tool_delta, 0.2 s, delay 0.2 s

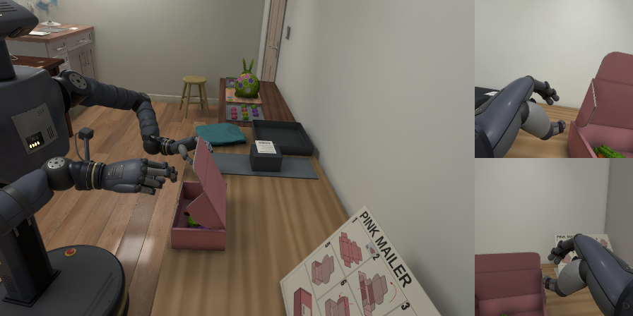R -137 402 582, 72 53 45, 69 -60 -40, 31, tips 15 24 124, 24 70 126, 7 70 125, -10 40 66, -21 39 59. L -79 522 888, 68 33 -66, -67 64 -38, 38, tips 15 -20 124, 23 -73 125, 7 -73 125, -10 -40 66, -22 -39 60. Base. Camera 1428, 4 50 87, 100 -8 0

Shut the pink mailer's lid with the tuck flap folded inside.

R566510521515484473501t500501500i500499499m500500500r500500500l500500500 L487476521479501527504t500503500i500497500m500497500r500500499l500500500 B500500500
